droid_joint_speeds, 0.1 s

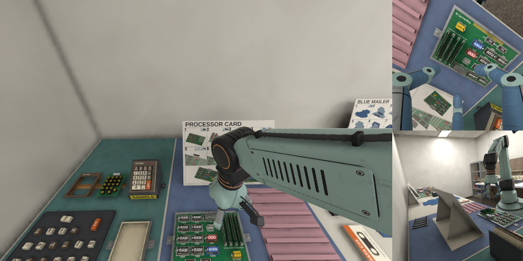R joints -25 -12 123 -9 58 -62, 296 115 160, 6 -3 -100, 0 100 -3, 64, tips 0 -40 147, 35 20 147, -35 20 147. Torso joints 154. Base. Camera 71 207 600, 83 -3 -56, -4 -100 0

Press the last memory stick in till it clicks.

done
